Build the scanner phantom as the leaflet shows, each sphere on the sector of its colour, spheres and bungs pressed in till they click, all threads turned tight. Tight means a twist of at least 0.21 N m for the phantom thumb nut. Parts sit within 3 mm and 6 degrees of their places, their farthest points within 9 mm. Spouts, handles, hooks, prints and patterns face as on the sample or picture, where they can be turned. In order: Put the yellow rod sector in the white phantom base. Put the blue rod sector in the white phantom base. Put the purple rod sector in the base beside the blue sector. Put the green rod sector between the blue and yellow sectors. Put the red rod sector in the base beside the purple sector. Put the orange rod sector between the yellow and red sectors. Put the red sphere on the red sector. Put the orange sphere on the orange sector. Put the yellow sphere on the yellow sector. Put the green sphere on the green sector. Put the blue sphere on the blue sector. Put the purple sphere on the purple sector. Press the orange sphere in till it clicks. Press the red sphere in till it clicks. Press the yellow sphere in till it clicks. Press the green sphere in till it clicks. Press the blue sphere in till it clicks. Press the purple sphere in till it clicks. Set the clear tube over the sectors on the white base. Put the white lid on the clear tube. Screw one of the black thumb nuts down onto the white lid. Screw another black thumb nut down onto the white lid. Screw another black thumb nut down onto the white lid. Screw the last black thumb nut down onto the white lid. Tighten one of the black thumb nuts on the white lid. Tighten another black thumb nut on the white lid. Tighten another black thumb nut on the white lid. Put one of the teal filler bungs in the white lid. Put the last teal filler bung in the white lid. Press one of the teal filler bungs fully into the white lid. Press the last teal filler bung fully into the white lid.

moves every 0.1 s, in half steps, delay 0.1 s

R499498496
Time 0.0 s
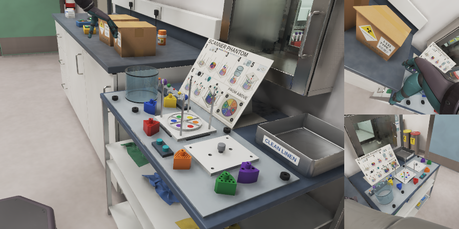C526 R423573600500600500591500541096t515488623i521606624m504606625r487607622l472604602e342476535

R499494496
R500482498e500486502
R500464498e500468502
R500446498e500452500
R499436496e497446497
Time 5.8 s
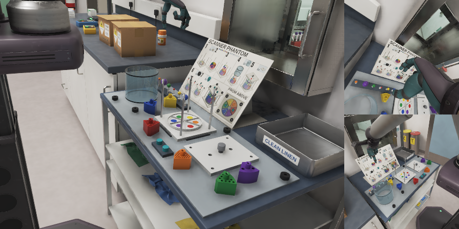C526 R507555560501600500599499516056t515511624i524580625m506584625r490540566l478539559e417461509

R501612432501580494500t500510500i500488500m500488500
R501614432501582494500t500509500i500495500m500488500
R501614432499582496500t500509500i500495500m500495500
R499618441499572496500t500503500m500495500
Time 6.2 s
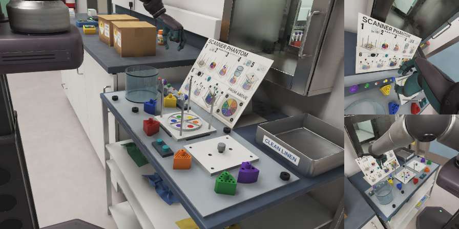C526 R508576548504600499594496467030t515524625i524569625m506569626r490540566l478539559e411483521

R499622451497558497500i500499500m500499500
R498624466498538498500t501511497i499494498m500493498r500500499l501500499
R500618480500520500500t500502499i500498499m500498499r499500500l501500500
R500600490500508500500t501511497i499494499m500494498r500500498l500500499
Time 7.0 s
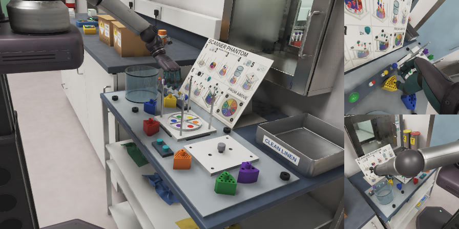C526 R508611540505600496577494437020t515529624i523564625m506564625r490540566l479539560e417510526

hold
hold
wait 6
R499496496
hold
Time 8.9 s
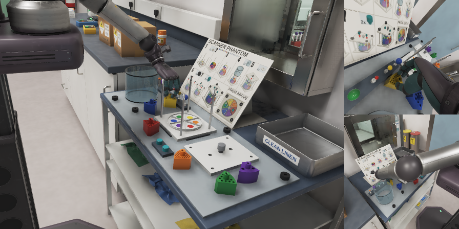C526 R507619540505600496577494437022t515528624i523565625m506565625r490540566l479539560e418516526

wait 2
Rt500506500i500496500m500495500
hold
Rt500501500i500495500m500495500
Ri500495500m500495500
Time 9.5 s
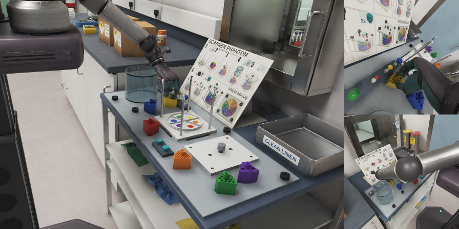C526 R507619540505600496577494437014t515532625i523562625m506560625r490540566l479539560e418515526

Ri500501500m500495500
Ri500502500m500495500
Rt500502500i500499500m500499500
Rt501507498i500495499m500498498r500500499l500500499
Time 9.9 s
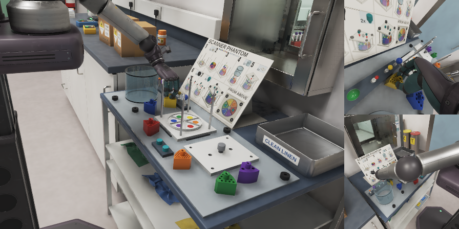C526 R507619539505600496577494437014t515530625i524561626m506556626r490540566l479539560e418515526

Rr500500497l500500497
hold
R500486498t500505499i499497499r500500497l501500497
R500464498t500506499m500498499r500500497
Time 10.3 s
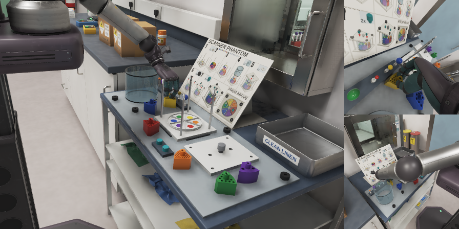C526 R507619540505600496577494437009t516533624i524558625m506555625r490540564l478539557e418515526

R500434498500496500500i499496499r500500497l501501498
R498406498500492500500t500507498m500497499r500500497l501501498e477432497
R499384496500488500500i499495499r500500497l500501498e470418492
R501372494500486500500t501508498m500496499r500501497l500500498
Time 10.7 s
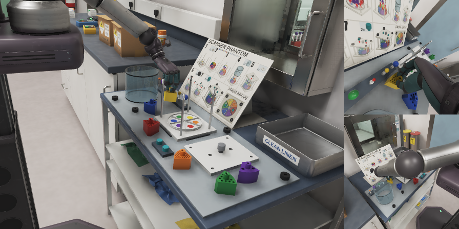C526 R507607540505600496579494439008t515534624i524558625m506555625r490540560l479540554e414504526

R507370484500482500500t501509497i499494498l500500498
R517374467500482500500t501510497m500495498r500501498l500501498
R528390442500480500500
R541408419500480500500r500501499
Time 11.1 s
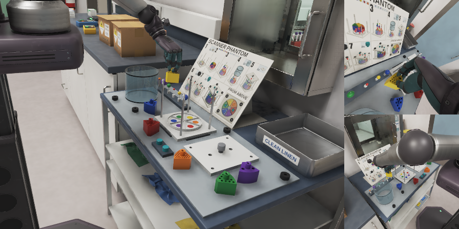C526 R509584536505600497585494448007t515534624i524557625m507555625r490541557l478541552e411485521

R550432401500480500500
R558450391500480500500
R557480389500478498500r499501499
R556516393500476498500
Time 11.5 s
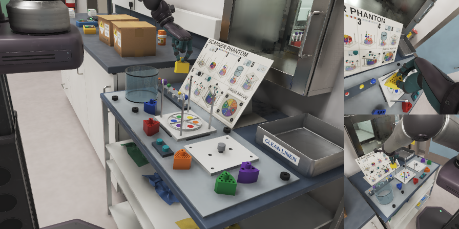C526 R519573519505600498591494459007t515534624i524557625m507555625r490542557l478541551e420471516

R544558412500476498500
R530592440500478500500
R515612468500480500500
R505614487500484500500
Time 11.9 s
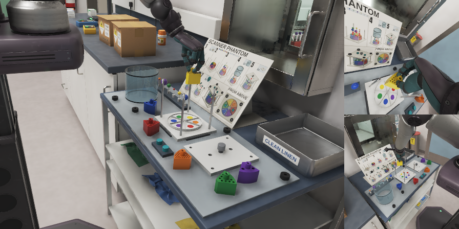C526 R527584506506600498596494473007t515534624i524557625m507555625r490542556l478541551e435474516

R501598494502486500500
R497574497502490500500
R497546497
R497522497
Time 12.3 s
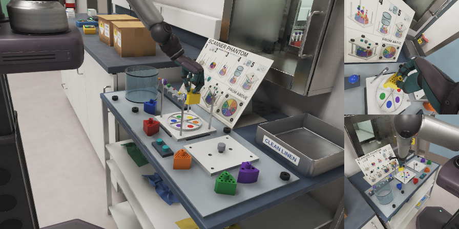C526 R527601505506600499598494481007t515534624i524557625m507555625r490542556l478541551e441484519

Rt501506498i499496498m499497498r500501500
R500500498
Ri499496499
Rt501507498m500498499
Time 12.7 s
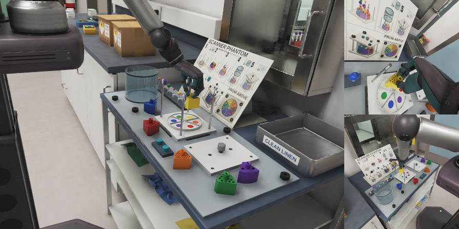C526 R527603505506600499598494481008t515533624i524557625m506554624r490543556l478541551e441485519

hold
hold
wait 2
R499500496504494499500
R501504494508488498500
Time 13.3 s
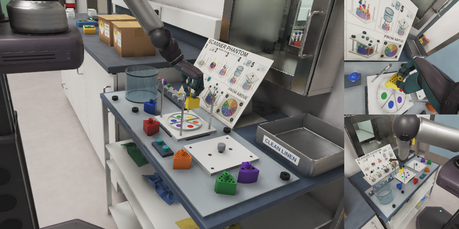C526 R527603505506600499598494481008t515534624i524557625m506555624r490543556l478541551e442485519

R500512492512486497500
R500520492510486498500
R499534494
R499544496504496499500
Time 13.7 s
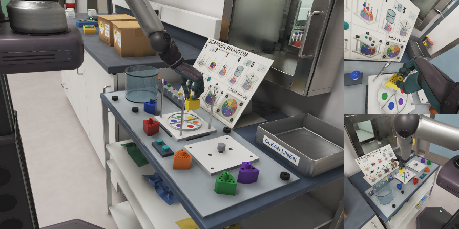C526 R527606504507600505599494489008t515534624i524557625m506555624r490543556l478541551e448485517

R500542498t500508498i499495498
R500534498t500509498m500497499
R500526498t501510497i499494498m500496499
R499520496t501507498i499496498m500498499
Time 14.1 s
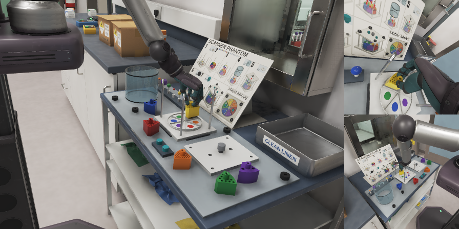C526 R527613504507600506599494490007t515534624i524557625m506555625r490543556l478541551e450491519

Ri499496499
hold
hold
Rt500503499i500498499m500499500
